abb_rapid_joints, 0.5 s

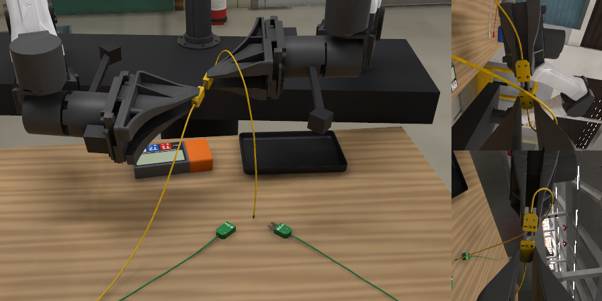R joints 23 38 121 -67 26 103, 395 26 163, 5 100 -2, 27 1 96, 15. L joints 16 13 154 -74 18 -78, 364 57 173, 3 -100 -2, 26 -1 97, 15. Camera 1001 91 483, -83 -3 -55, -4 100 0
T_ROB_R: MoveAbsJ [22.6,38.3,121.2,-66.7,25.6,103.1], vmax, fine, tool0;
T_ROB_R: g_MoveTo 15.3;
T_ROB_L: MoveAbsJ [16.3,13.1,154.0,-73.6,18.3,-78.1], vmax, fine, tool0;
T_ROB_L: g_MoveTo 14.9;

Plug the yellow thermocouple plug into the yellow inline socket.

T_ROB_R: MoveAbsJ [22.5,38.3,121.2,-67.0,25.4,103.0], vmax, fine, tool0;
T_ROB_R: g_MoveTo 5.3;
T_ROB_L: MoveAbsJ [16.9,13.1,154.0,-73.7,19.2,-77.8], vmax, fine, tool0;
T_ROB_L: g_MoveTo 4.9;
